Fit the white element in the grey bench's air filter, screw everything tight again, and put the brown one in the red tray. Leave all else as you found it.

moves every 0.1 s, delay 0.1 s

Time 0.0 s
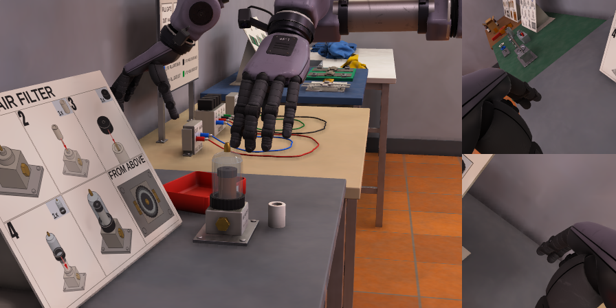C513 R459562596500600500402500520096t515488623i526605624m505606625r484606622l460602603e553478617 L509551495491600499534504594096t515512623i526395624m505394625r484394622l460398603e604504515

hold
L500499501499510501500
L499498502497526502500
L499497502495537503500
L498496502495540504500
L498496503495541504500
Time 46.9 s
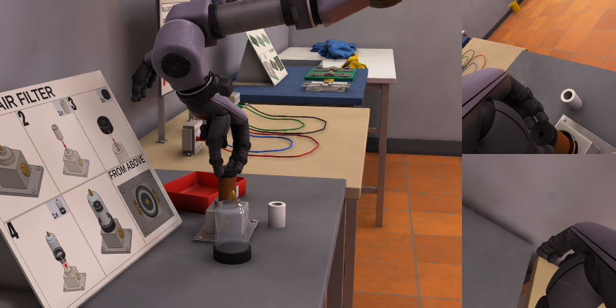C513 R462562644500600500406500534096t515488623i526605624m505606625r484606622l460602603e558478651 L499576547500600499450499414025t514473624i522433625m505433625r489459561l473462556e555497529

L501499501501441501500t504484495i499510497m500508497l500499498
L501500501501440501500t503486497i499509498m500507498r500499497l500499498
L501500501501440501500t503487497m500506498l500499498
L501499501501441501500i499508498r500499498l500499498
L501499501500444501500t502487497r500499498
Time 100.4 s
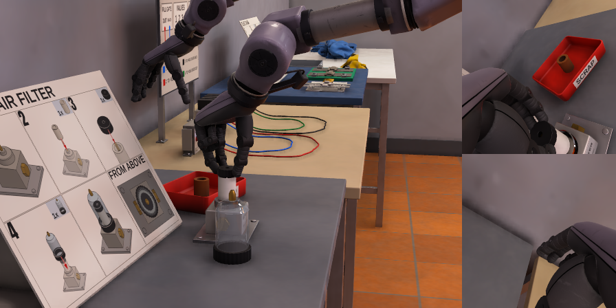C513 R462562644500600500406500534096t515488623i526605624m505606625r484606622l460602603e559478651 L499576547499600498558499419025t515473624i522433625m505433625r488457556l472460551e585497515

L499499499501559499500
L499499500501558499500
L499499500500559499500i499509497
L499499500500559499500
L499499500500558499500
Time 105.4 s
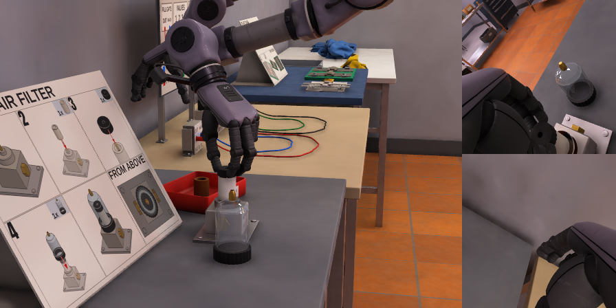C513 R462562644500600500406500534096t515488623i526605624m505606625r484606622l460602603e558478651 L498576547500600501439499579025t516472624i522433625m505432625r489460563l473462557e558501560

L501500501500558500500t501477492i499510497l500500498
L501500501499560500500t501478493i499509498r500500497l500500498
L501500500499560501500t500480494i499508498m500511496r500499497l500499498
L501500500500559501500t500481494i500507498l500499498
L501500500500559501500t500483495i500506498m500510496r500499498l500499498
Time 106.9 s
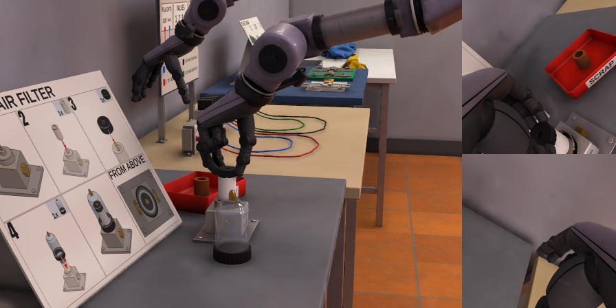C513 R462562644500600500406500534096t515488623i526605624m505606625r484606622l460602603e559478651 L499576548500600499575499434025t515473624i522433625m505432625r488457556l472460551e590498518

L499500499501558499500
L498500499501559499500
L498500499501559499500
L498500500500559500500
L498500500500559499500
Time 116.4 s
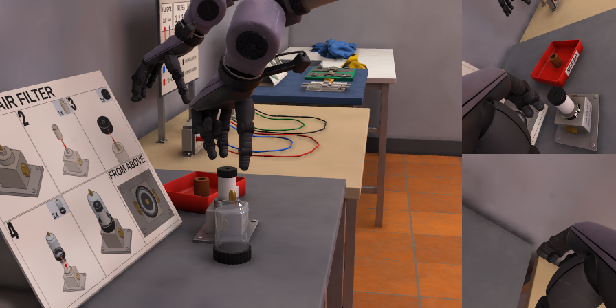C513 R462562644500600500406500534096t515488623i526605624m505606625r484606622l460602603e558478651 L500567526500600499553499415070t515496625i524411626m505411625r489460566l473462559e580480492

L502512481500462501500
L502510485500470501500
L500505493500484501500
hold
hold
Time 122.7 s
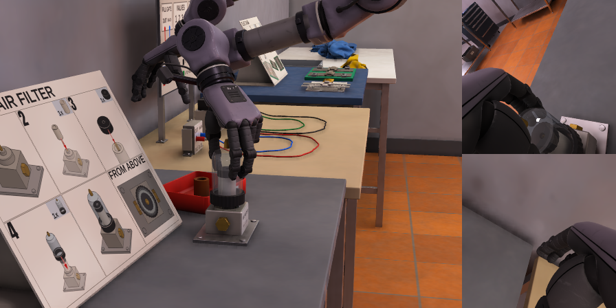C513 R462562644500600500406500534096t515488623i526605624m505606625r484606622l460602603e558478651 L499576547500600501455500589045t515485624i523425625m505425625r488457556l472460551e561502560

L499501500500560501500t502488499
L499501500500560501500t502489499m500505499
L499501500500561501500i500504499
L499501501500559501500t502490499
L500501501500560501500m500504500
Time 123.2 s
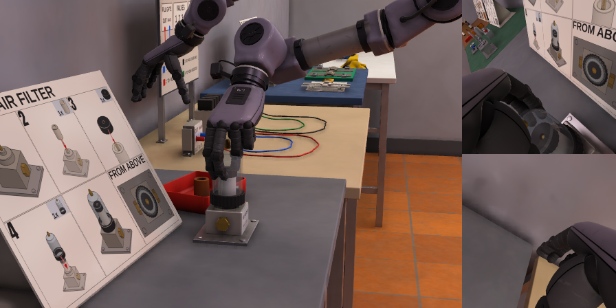C513 R462562644500600500406500534096t515488623i526605624m505606625r484606622l460602603e558478651 L498576547501600500554499584045t515486625i523425625m505426625r488457556l472460551e586505554

L500501501500559501500t501488499
L500501501500557501500t501485498i500505499m500505499
L500501501500555501500t501486498
L501501501501553501500
L501501500501553501500i500505500
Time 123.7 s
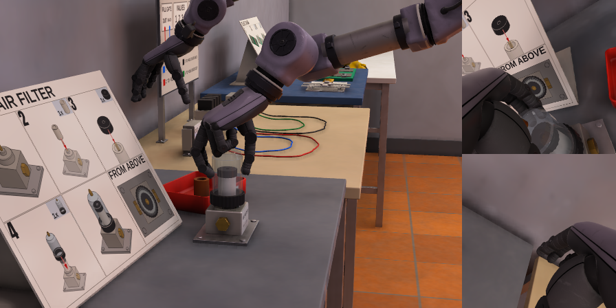C513 R462562644500600500406500534096t515488623i526605624m505606625r484606622l460602603e558478651 L498577547501600499600499502045t516485624i523425625m505426625r488457556l472460551e597503536

L501501501500553501500t500485498m500506499
L501501501500554501500i500506500
L501501501500555500500
L501501500501557500500t500487499
L501501500501560500500t500488499i500505499m500506499
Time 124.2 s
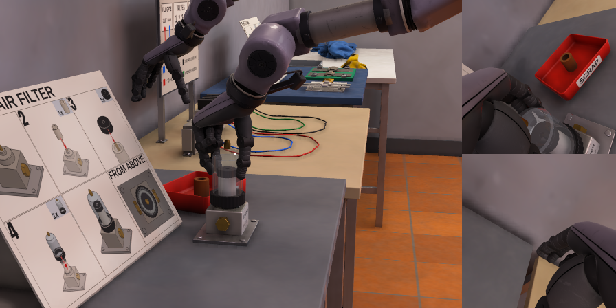C513 R462562644500600500406500534096t515488623i526605624m505606625r484606622l460602603e559478651 L498577548500600499561499421045t516485624i523425626m505426625r488457556l472460551e587498517

L501501500501560500500t500489499m500505499
L501501500500561499500t499490499
L501501500500560499500
L501501499500559500500
L501501499500560500500t499489499
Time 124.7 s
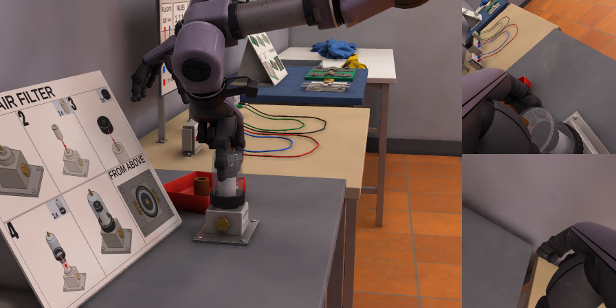C513 R462562644500600500406500534096t515488623i526605624m505606625r484606622l460602603e559478651 L498577548499600499473499404045t516485625i523424625m505425625r488457556l472460551e562497521

L501501499500561499500t500494499i500504499m500504499
L501501499499561499500t501499500i500501500m500501500
L501500500499552499500t501501500i500499500m500501500
L501500500499531499500t500501500m500499500
Lt500501500i500499500
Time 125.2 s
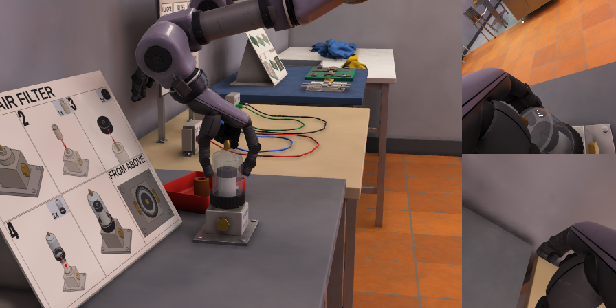C513 R462562644500600500406500534096t515488623i526605624m505606625r484606622l460602603e559478651 L499577547499600501405500470047t516485624i523423625m505424626r488457556l472460551e546497544

Lt500501500i500499500m500498500
L500500500t500504500i500496500m500496500
Lt499507500i501494500m500492500r500502504l500502503
Lt499504500m500494500r500503506l500501504
Lt499501500r500502508l500501504
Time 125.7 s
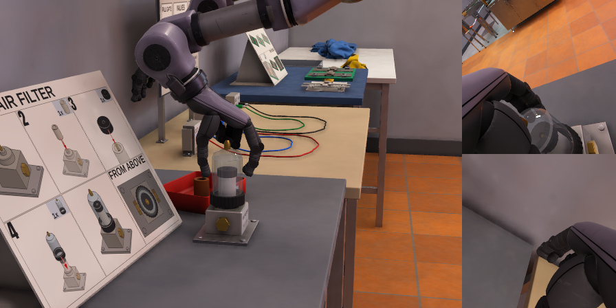C513 R462562644500600500406500534096t515488623i526605624m505606625r484606622l460602603e559478651 L499577547500600500402500479059t516491625i524418625m505417626r488458558l472461552e546496546

L500501500500484501500l500501505
L499501500500461501500r500500504l500501504
L499500498500446500500t500499500l500501504
L500499498501442500500
L501499500501440500500r500500501
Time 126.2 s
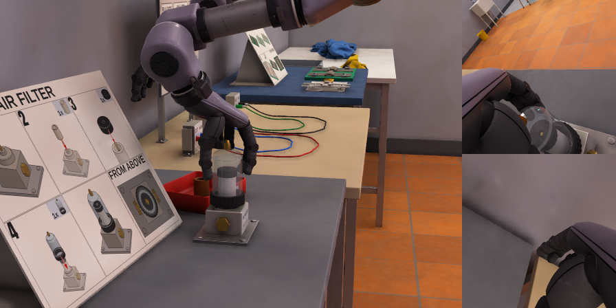C513 R462562644500600500406500534096t515488623i526605624m505606625r484606622l460602603e558478651 L498577547500600499427499432060t515491624i524417625m505416626r489460565l473462559e549497537

L501499500501440500500
L500500501501440501500
L500500500501440501500
L501500501502441501500
L500499501501440501500
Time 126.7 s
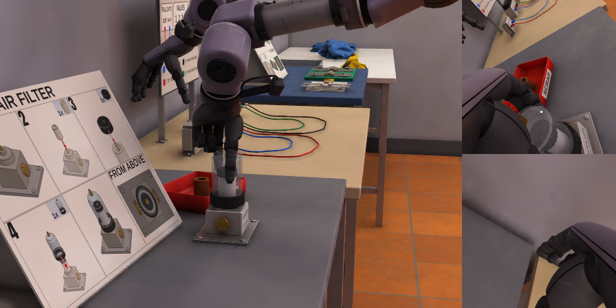C513 R462562644500600500406500534096t515488623i526605624m505606625r484606622l460602603e558478651 L498577547501600498522498402060t515491624i524417625m505416626r489460566l473462559e571496516

L501499501501442501500
L500499501500445502500
L499499501500447502500
L500499502500447502500
L499499501499447501500
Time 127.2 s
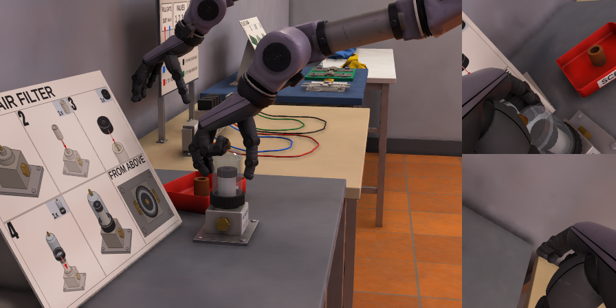C513 R462562644500600500406500534096t515488623i526605624m505606625r484606622l460602603e558478651 L498577547501600500593499464060t515491624i524417625m505416626r489460566l473462559e593499523

L500500501499447501500
L499499501499446501500
L499499501499443501500
L498499500499442501500t500499500i500502500m500502500
L499499501499441501500t500495500i500505500m500505500
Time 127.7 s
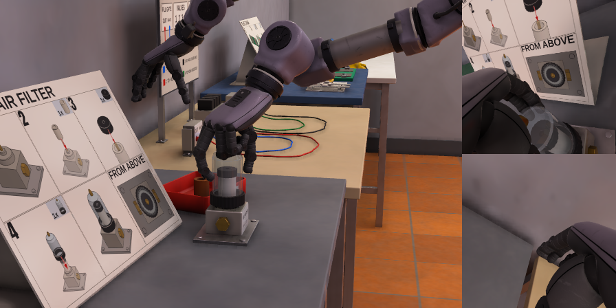C513 R462562644500600500406500534096t515488623i526605624m505606625r484606622l460602603e558478651 L498577547501600501583499555060t515491624i524417625m505416626r489460566l473462559e596504543

L499499500499440500500m500505500
L499499500499441499500t500495500i500505500m500506500
L499499500499444499500t500496500i500504500m500505500
L500499500499464499500t500496500
L500499500499490499500t500500499i500501500m500501499
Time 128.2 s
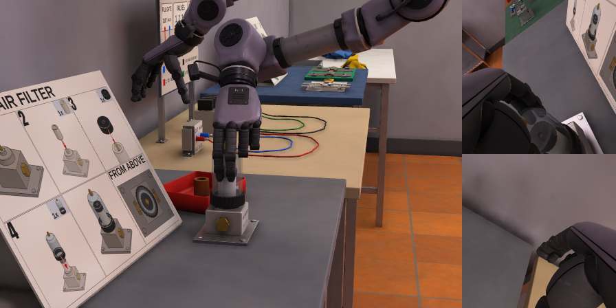C513 R462562644500600500406500534096t515488623i526605624m505606625r484606622l460602603e559478651 L498577547500600501499499600048t515485625i523423625m505422626r489460566l473462559e577505558

L501500500499520499500t501488498i500506499m500507497r500500499l500500499
L501500500500543500500t502476495i499511498m500512496r500500497l500500497
L501500500500556500500t502471494i499514498m500515496
L501500500500559500500t501474495i499513498m500514497r500500497
L501500499500559501500t501476495r500500497l500500498
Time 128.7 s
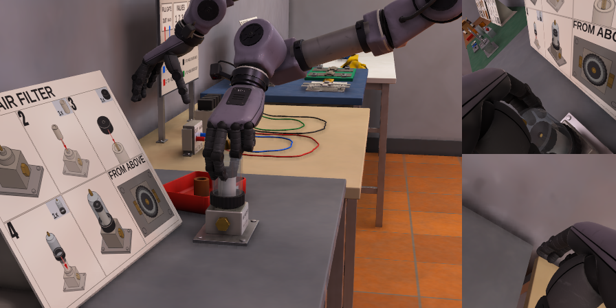C513 R462562644500600500406500534096t515488623i526605624m505606625r484606622l460602603e558478651 L498577548501600500552499586044t516483624i523424625m505424625r489460563l473462557e586505555

L501500499500560501500t501480496i499510498m500511497l500500498
L501500499500557501500t500484497i499508499m500509498r500500497l500500498
L501500499500556501500t499488498i500506499m500507498r500499497l500499498
L501500499500553500500t499490499i500505500m500506499l500499498
L500500498500553500500t499491499r500499497l500499498
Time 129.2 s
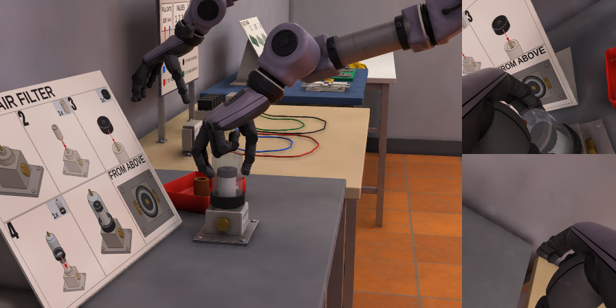C513 R462562644500600500406500534096t515488623i526605624m505606625r484606622l460602603e558478651 L498577548500600499600500503045t516484624i523424625m505424625r488459559l473462554e598503537

L500500498501553500500m500506499r500499498l500499498
L500500498501552500500i500504499m500505499r500499498
L500500498501555500500r500499499l500499499
L500500499500558500500
L500500499501559499500t498489498i500506499m500506498
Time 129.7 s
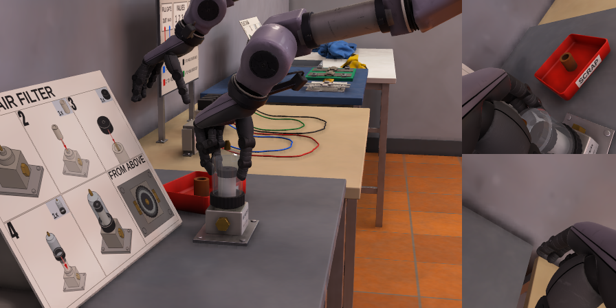C513 R462562644500600500406500534096t515488623i526605624m505606625r484606622l460602603e559478651 L499577547500600499561499421045t516484624i523424625m505424625r488458556l472460551e587498517

L499500499501559499500t498487498i500507499m500508498
L499500499501561499500t499486498i500507499
L499500499500560500500t499485498i500508499
L498500499500559499500
L498500500500559499500
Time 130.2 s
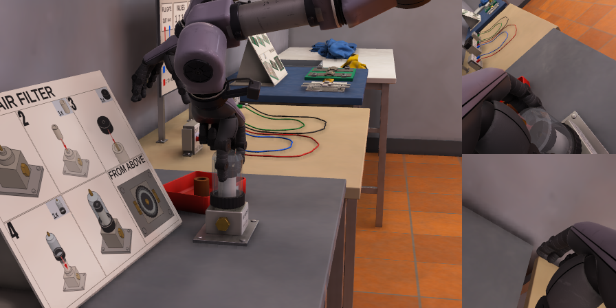C513 R462562644500600500406500534096t515488623i526605624m505606625r484606622l460602603e559478651 L499577547498600500463499407045t515483624i523424625m505423625r488457556l472460551e563497521

L498500500500559499500t500492499i500505500m500505499
L499500500499560499500t500499500i500501500m500501500
L499499501499552499500t500501500i500500499m500501500
L499499501499529499500t500501500i500499500m500499500
Lt500501500
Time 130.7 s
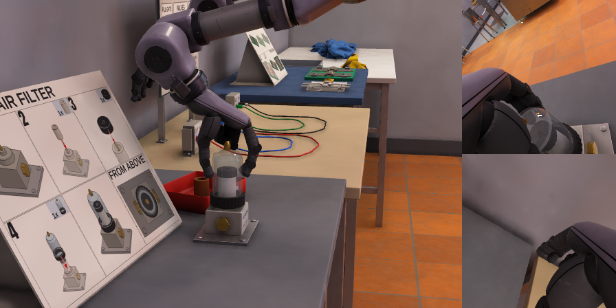C513 R462562644500600500406500534096t515488623i526605624m505606625r484606622l460602603e559478651 L499577547500600501403500476047t515485624i523423625m505423625r488457556l472460551e546496544

Lt500501500i500499500
Lt500504500i500497500m500496500
Lt500505500i501494500m500494500r500501504l500501503
Li500495500r500502506l501502505
Lm500498500r500503507l501502506
L501501500500484500500r500501505l500501505
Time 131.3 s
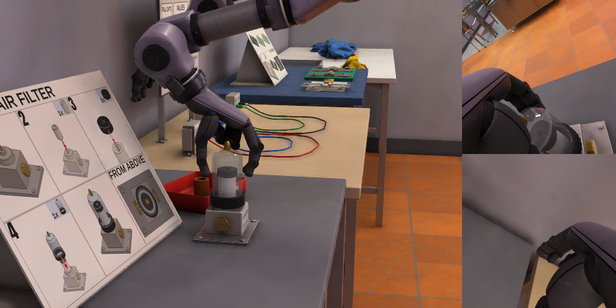C513 R462562644500600500406500534096t515488623i526605624m505606625r484606622l460602603e558478651 L498577547500600500402500479058t515489624i524417625m505416625r488459559l473461554e545496546

L501501500500461500500r500500504
L500500498500446500500l500500502
L500499499501442500500
L501499500501441500500r500500501
L501500500501440500500
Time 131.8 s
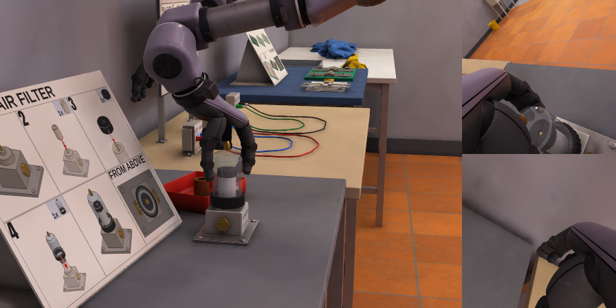C513 R462562644500600500406500534096t515488623i526605624m505606625r484606622l460602603e558478651 L498577547500600499434499425059t515490624i524416625m505416625r489460565l473462559e552497532

L501500501501441501500
L500499501501440501500
L501499501501440501500
L500499500501440501500
L500500501501443502500
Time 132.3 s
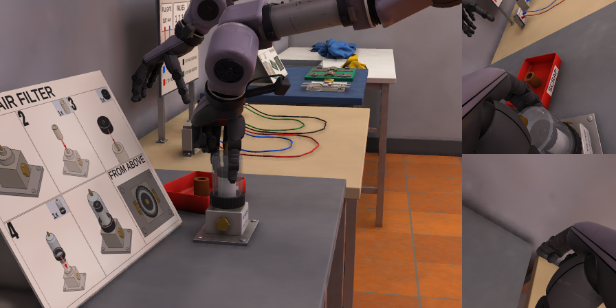C513 R462562644500600500406500534096t515488623i526605624m505606625r484606622l460602603e558478651 L499577547501600498533498405059t515490624i524416625m505416625r489460566l473462559e576496514

L500499501501446502500
L500499502500448502500
L499499501499449501500
L499500502500449501500
L499500501499448501500
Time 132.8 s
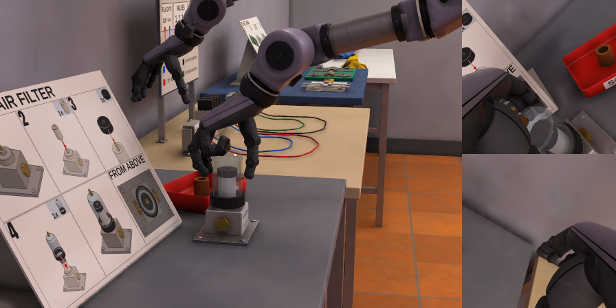C513 R462562644500600500406500534096t515488623i526605624m505606625r484606622l460602603e558478651 L499577547501600500596499472059t515490624i524416625m505416625r489460566l473462559e596501527

L500500501499447501500
L499499501499444501500
L499499500499442501500
L498499500499441500500
L499499500499440500500t500498500i500502500m500502500
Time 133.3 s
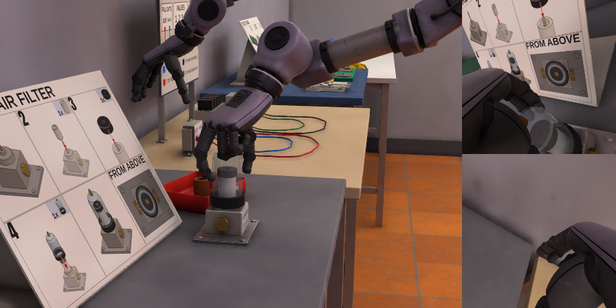C513 R462562644500600500406500534096t515488623i526605624m505606625r484606622l460602603e559478651 L499577547501600501579499561059t515490624i524416625m505416625r489460566l473462559e594504547

L499499500499441500500t500495500i499505500m500505500
L500499500499441499500t500495500m500505500
L499499500499441499500t500495500i500505500m500505500
L499499499499444499500t500496500i500505500m500505500
L500499499499461499500t500496500
